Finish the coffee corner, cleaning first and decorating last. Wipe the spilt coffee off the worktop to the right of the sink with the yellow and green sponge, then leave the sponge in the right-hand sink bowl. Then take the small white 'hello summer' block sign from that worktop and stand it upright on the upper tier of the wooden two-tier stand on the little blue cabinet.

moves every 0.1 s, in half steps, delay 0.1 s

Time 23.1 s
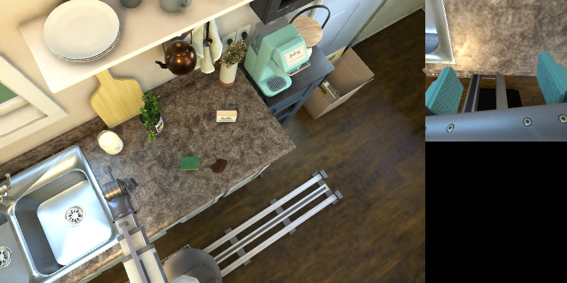C572 R421792287496600508571497571094e434744260

hold
R500500500498498501500
R506500501495494508500
R513498506489486516500
R522494512483474529500
R529486517483464544500
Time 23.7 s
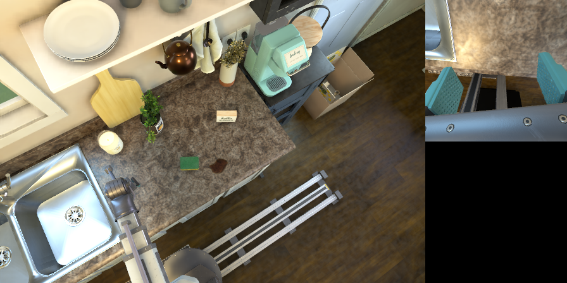C572 R422792287490599504567503574094e437744262

R536472524489458559500
R545454531501454570500
R554438537515454578500
R563428541530458578500
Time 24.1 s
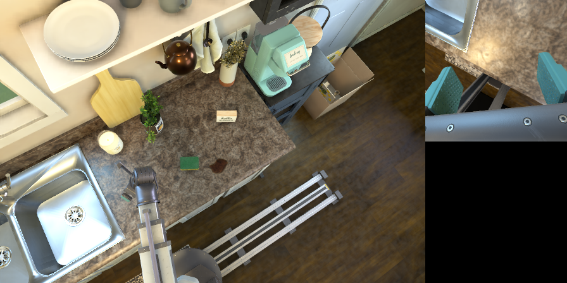C572 R429787292455588489537530588094e456744273

R568422540541466573500
R567424536545476564500
R560434528541484550500
R544454517531492535500
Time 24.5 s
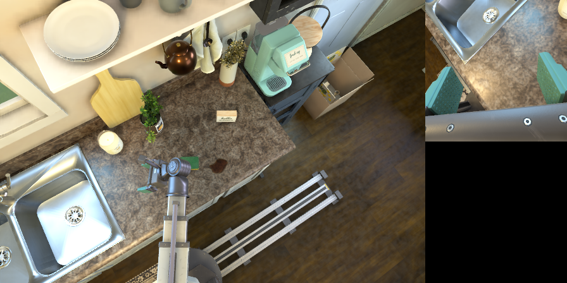C572 R442772299419558492501514599094e480744278

R522474510516496518500
hold
hold
R499500498
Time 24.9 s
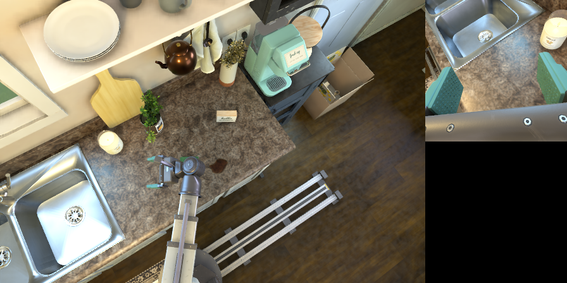C572 R448766302411545496495500600094e489744279

hold
hold
hold
B500497500
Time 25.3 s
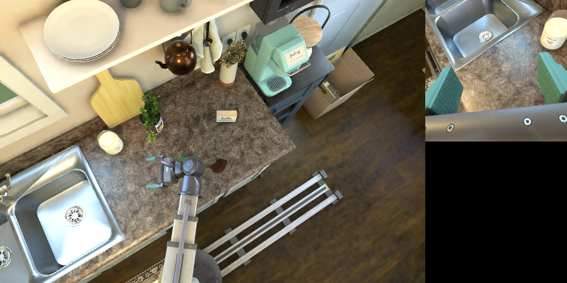C572 R448766302411545496495500600094e489744279

B500487500
B500473500
B499460501
B499449501
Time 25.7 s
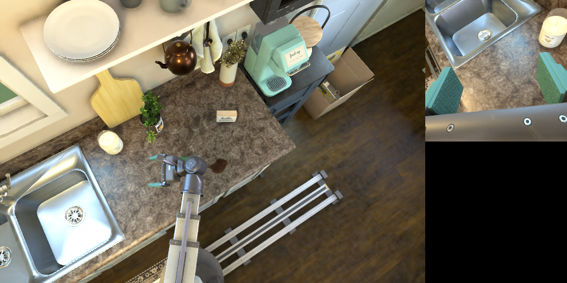C572 R452766304411546496495500600094e493744282

B499441501
B499438501
B499438501
B499440501
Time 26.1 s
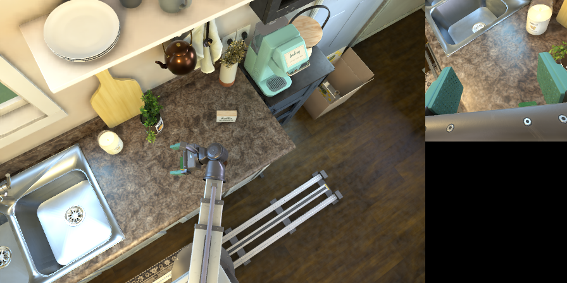C572 R472766317411545496495500600094e513744294

B499448500
B499458500
R496500498 B499470500
B500483501
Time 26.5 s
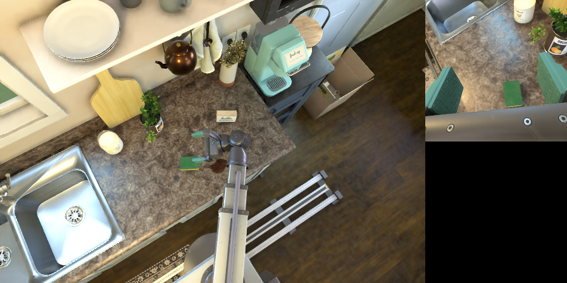C572 R492766329411545495495500600094e532744306

hold
hold
hold
hold
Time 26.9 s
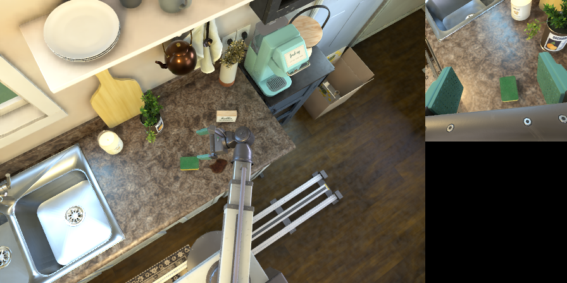C572 R495766331411545495495500600094e536744309

hold
hold
hold
hold
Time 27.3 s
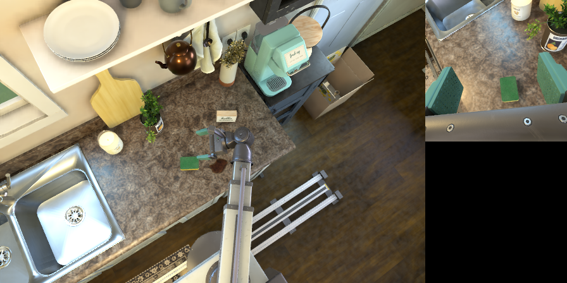C572 R495766331411545495495500600094e535744309

hold
R500502500
R500508500e500508500
R500518500e500518500
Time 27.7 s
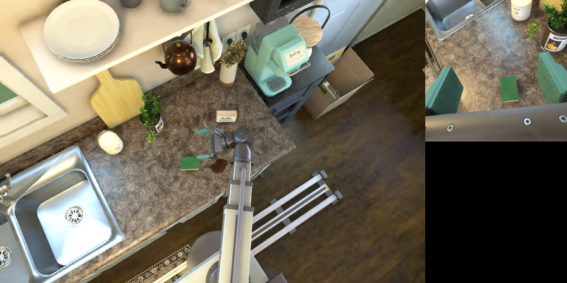C572 R495766331411545495495500600094e536744309

R500528500e500528500
R500536500e500536500
R500544500e500542500
R500552500e498546501
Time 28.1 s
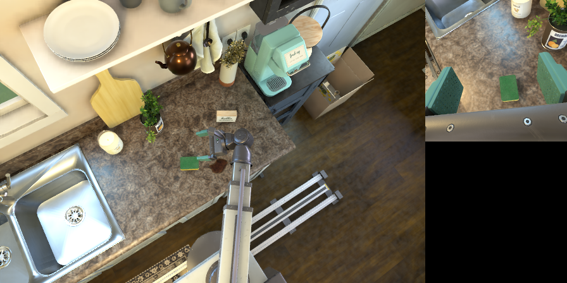C572 R495771331411545495495500600094e536749309

R500560500e497548499
R500560500e497548499
R500558500e497546499
R500554500e500546500
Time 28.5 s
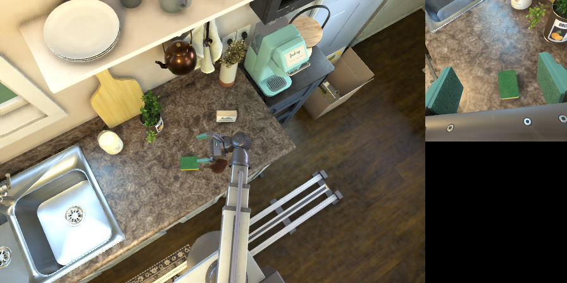C572 R495782331412547495495500600094e535759309

R500556500e500548500
R500554500e500548500
R500554500e500548500
R500554500e500548500
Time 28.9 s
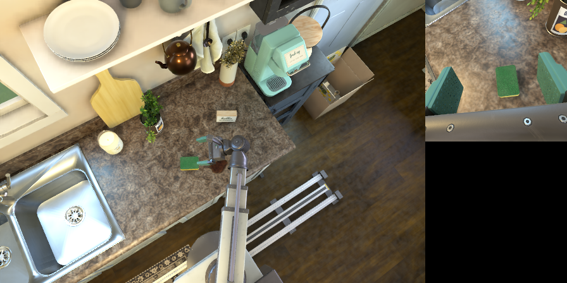C572 R495792331412547495495500600094e535769309

R500554500e500548500
R500556500e500548500
R500554500e500546500
R500554500e500546500
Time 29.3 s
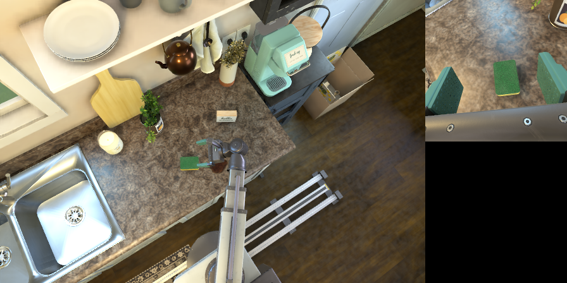C572 R495802331412547495495500600094e535779309

R500554500e500548500
R500554500e500548500
R500554500e500546500
R500552500e500546500
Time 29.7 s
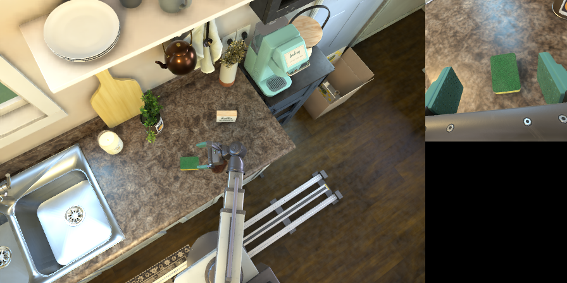C572 R495812331412547495495500600094e535789309

R500552500e500546500
R500556500e500546500
R500556500e500548500
R500554500e500546500
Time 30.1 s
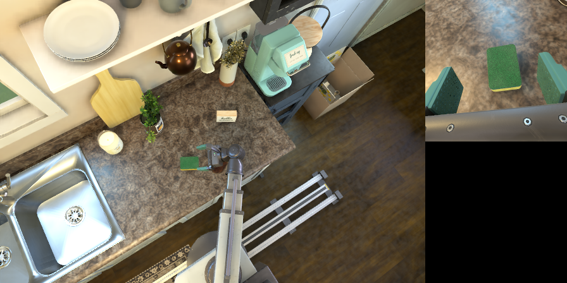C572 R495822331412547495495500600094e535799309

R500552500e500546500
R500550500e500548500
R500544500e503548501
R500536500e503540501
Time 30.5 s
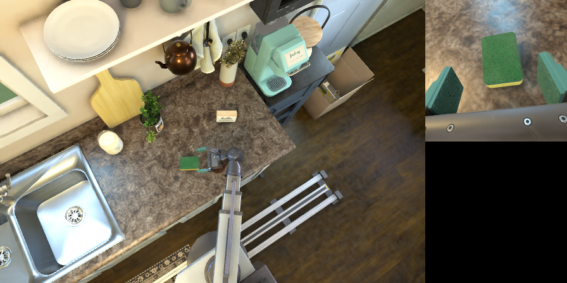C572 R495832331412547495495500600094e535809309

R500524500e503526501
R500512500e500512500
hold
hold
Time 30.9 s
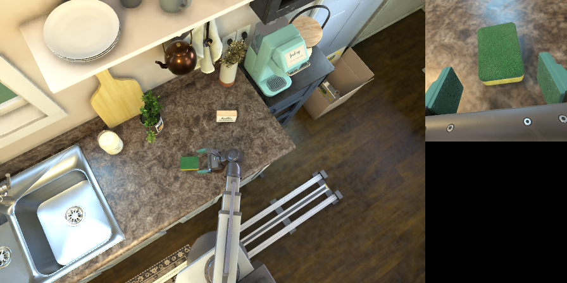C572 R495837331411545495495500600094e535815309

hold
R478510499500500493489
R457522499500500486500
R444528497502502480500
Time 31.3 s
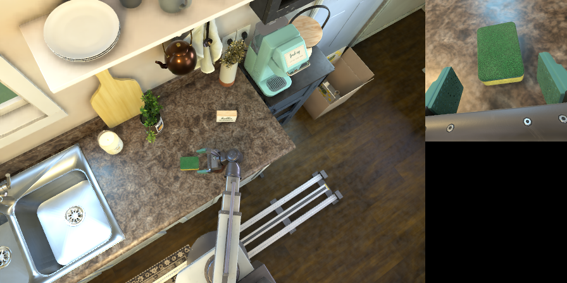C572 R494838331412547495495500600094e534815309

R447526498502502480500
R454522498501500483500
R464518499500500488500
R481510500500500493500
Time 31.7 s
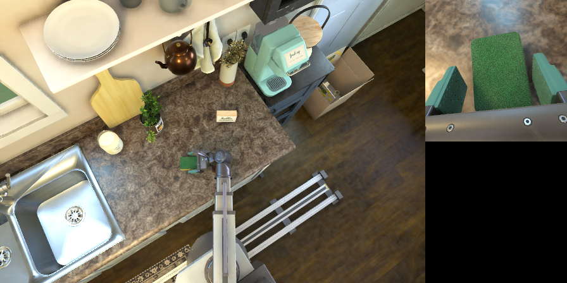C572 R483843331418558496495500600083e523815308

R493504500
hold
R500500500501500502461
hold
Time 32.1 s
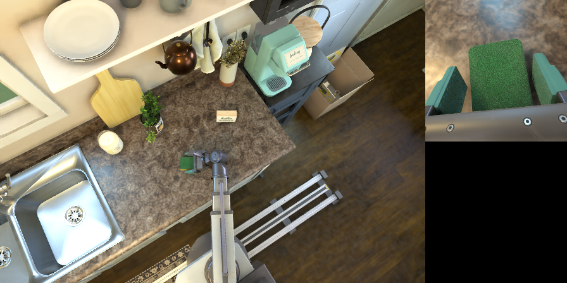C572 R480844331420560496495500600083e520814308

hold
hold
hold
hold
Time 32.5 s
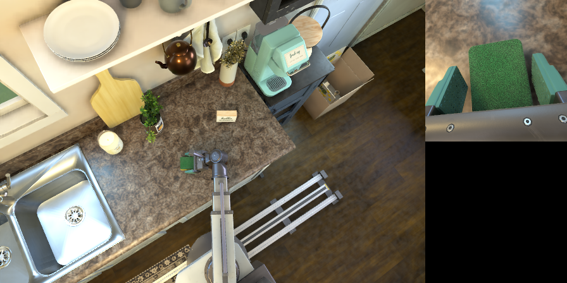C572 R480844331420560496495500600077e520815308

hold
hold
hold
hold
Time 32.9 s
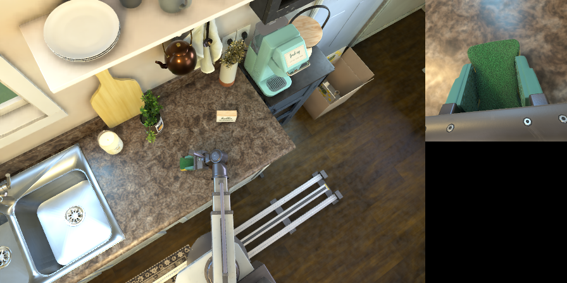C572 R480844331420560496495500600045e520815308

hold
hold
R517484504499502513500
R538468507498504523500
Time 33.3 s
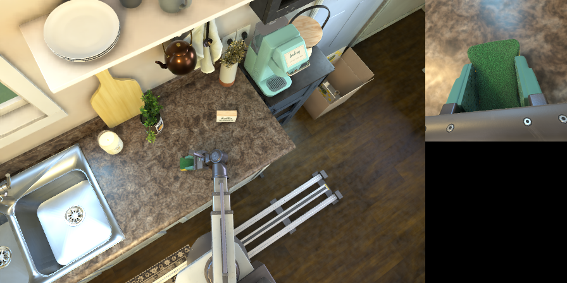C572 R480844331420560496495500600045e520815308

R571470515499510522500
R596484518500518512500
R613496522501522502500
R615504522501522497500
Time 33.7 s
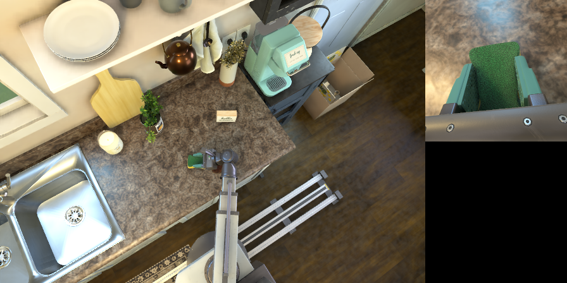C572 R493839333413550502502500600045e533815308

R613508522500522496500
R614508521499522494500
R614506521500522496500
R610506521500520496500
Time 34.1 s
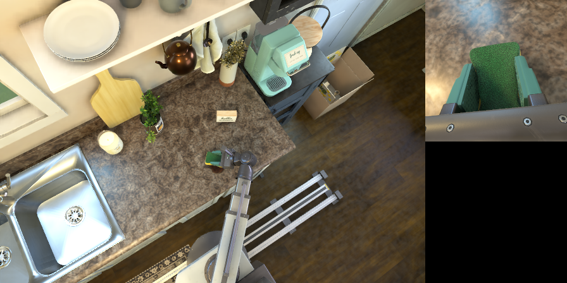C572 R516840338416552515518500598045e551815306

R593506517498516497500
R572506514498512497500
R540504508
hold
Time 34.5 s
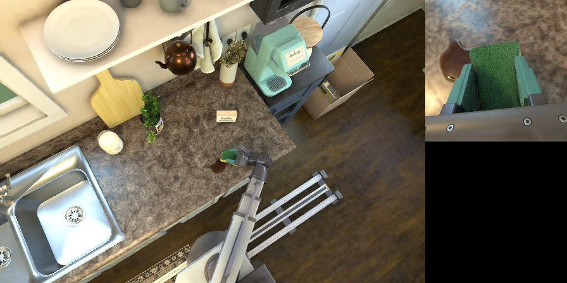C572 R535841341419554524529500596045e565815306

hold
hold
R487514491498502489500
R472526482496502482500
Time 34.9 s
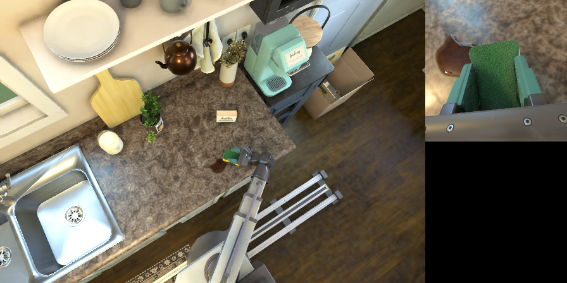C572 R537841341420554525530500596045e566815306

R460520473
R453508470497500495500
R449504468
R447502467
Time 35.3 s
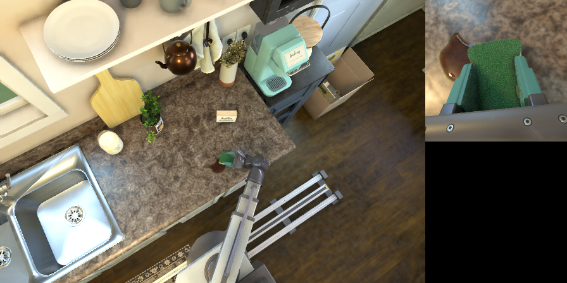C572 R530844337425561524531500595045e558815302

R447500467500502500500
R447500467
R447500467
R447500467498498501500
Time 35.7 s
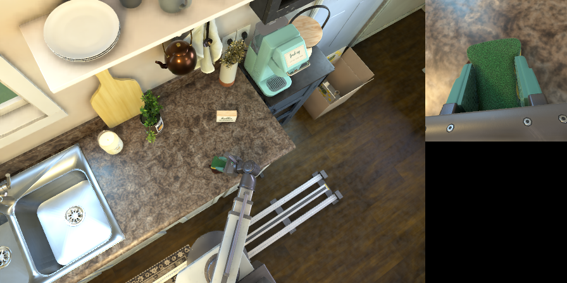C572 R520845330425562525532499595045e549815294

R448500466
R447498467
R450494472500498504500
R453486478504498510500
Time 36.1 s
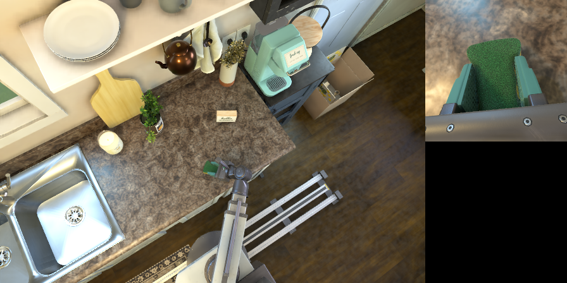C572 R510845324425562524531500595045e541815288

R458476486505498516500
R458470493506498520500
R443470500506494520500
R426476502505490516500
